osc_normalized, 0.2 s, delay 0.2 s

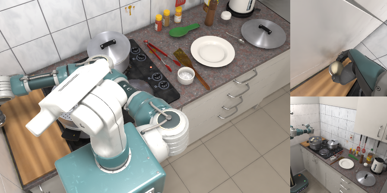R 567 281 209, -8 13 -99, 86 51 0, 48, tips 15 15 124, 24 77 125, 7 78 126, -10 42 56, -22 41 51. Base. Camera -178 56 1084, 49 -30 -82, -52 -85 -1

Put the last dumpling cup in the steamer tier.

[-0.010, -0.303, 0.034, 0.001, -0.003, 0.008, 0.31, 0.000, 0.000, 0.000, 0.000, 0.000, 0.000, 0.000, 0.000, 0.000, 0.000, 0.000, 0.000, 0.000, 0.000, 0.000, 0.000, 0.000, 0.000]
